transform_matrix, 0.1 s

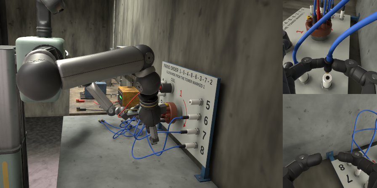R 443 -428 256, 21 34 -92, -1 94 35, 24, tips 0 -22 128, 23 103 129, 0 20 131, -23 103 129. L 600 155 126, 40 -90 16, 0 -18 -98, 8, tips 0 12 128, 23 -77 145, 0 -14 131, -23 -77 145. Base. Camera 175 -1183 602, 28 93 -23, 96 -27 6
right matrix: -0.978 -0.012 0.209 0.443 0.062 0.938 0.342 -0.428 -0.200 0.347 -0.916 0.256; gripper: 0.024; thumb: 0.000 -0.022 0.128; index: 0.023 0.103 0.129; middle: 0.000 0.020 0.131; ring: -0.023 0.103 0.129
left matrix: -0.918 -0.004 0.396 0.600 -0.389 -0.178 -0.904 0.155 0.074 -0.984 0.162 0.126; gripper: 0.008; thumb: 0.000 0.012 0.128; index: 0.023 -0.077 0.145; middle: 0.000 -0.014 0.131; ring: -0.023 -0.077 0.145
base: 0.000 0.000 0.000

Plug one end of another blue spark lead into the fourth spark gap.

right matrix: -0.978 -0.012 0.209 0.442 0.061 0.938 0.342 -0.429 -0.200 0.348 -0.916 0.257; thumb: 0.000 -0.022 0.129; index: 0.023 0.104 0.129
left matrix: -0.915 -0.003 0.404 0.612 -0.397 -0.185 -0.899 0.154 0.078 -0.983 0.168 0.126; gripper: 0.000; thumb: 0.000 0.001 0.121; middle: 0.000 0.005 0.120
